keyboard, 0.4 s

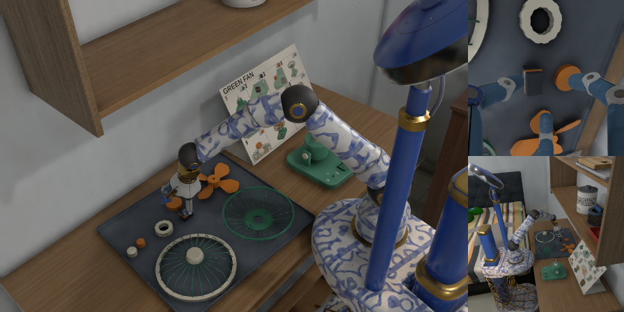R -210 1110 1082, -23 94 24, -31 -30 90, 59, tips 0 -37 146, 33 19 147, -32 19 147. Base. Camera 1190, -3 65 76, 100 4 0

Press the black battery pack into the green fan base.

> d2 f2 s5 k5 q42 l15 x1
